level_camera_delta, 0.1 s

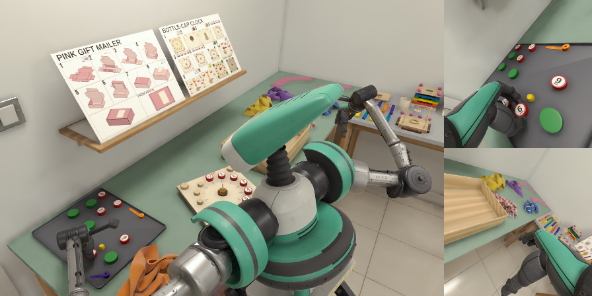R 501 617 1098, -2 100 -1, 11 1 99, 96, tips 15 -12 123, 21 106 124, 4 106 125, -13 107 122, -28 104 102. L -413 804 613, 2 100 1, 52 0 -86, 22, tips 15 -27 124, 24 -66 125, 6 -63 125, -10 -40 63, -21 -39 57. Base. Camera 824, 0 55 84, 100 -1 0

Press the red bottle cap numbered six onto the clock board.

R500500500t500500500 L500492500500500500485t502476493i498514496m500512496r500500498l500500498
